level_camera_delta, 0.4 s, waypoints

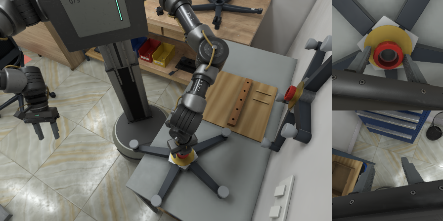R -533 711 360, 2 82 -57, -100 0 -3, 56. L 16 815 319, 0 100 0, 92 0 39, 66. Camera 884, -6 83 55, 100 7 0

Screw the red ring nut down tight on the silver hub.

R500500500 L500500501500465500500
